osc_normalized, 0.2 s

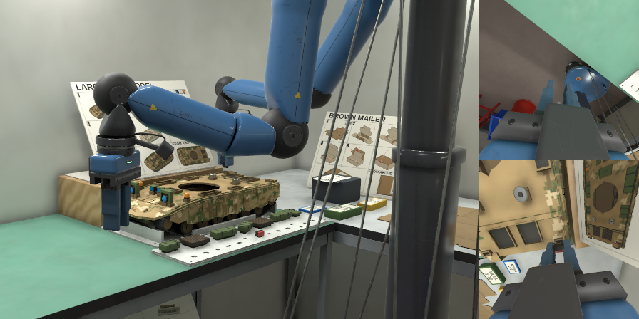R 589 -290 128, 0 0 -100, 99 -14 0, 20. L 276 482 155, 0 0 -100, 28 -96 0, 22. Base. Camera -486 1229 444, 55 -82 -16, -83 -56 3

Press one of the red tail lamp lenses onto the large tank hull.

[0.001, 0.002, -0.013, 0.000, 0.000, 0.000, 0.99, 0.000, 0.000, 0.000, 0.000, 0.000, 0.000, 0.53, 0.000, 0.000, 0.000]
